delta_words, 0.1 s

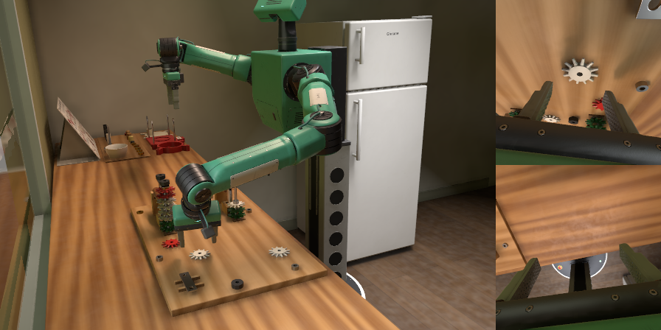R -295 270 1703, 0 100 0, -32 0 95, 110. L -147 514 1030, -8 89 45, -98 1 -20, 70. Base. Camera 580, -1 30 96, 100 4 0

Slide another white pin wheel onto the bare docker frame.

R right 0 tipaway 0 L down 4 B500500500
